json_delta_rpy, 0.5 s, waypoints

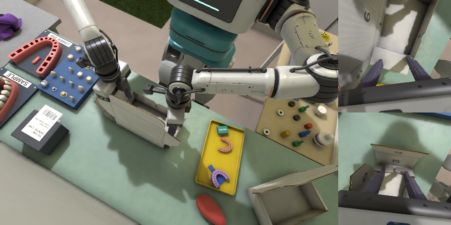R 479 -115 891, -1 13 -99, -100 -5 0, 59. L 462 82 897, 5 3 -100, -89 -45 -6, 74. Camera 705 143 1541, -39 -13 -91, -49 87 9

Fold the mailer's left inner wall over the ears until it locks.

{"right": {"position": {"x": -0.8, "y": -0.8, "z": -8.6}, "rotation": {"roll": -0.4, "pitch": 0.0, "yaw": 0.5}}, "left": {"position": {"x": 7.6, "y": -1.5, "z": -15.0}, "rotation": {"roll": 8.3, "pitch": -15.3, "yaw": -8.8}}}
